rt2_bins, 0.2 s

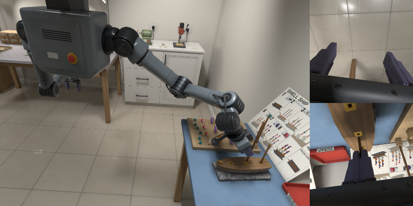R -110 -842 880, 21 -61 -76, 95 32 0, 4. L 415 369 710, 0 0 -100, 0 100 0, 94. Base. Camera -758 -571 1430, 84 18 -51, 25 -97 6

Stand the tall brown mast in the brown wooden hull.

0 128 128 124 128 128 128 255 128 128 128 128 128 128 0 128 128 128
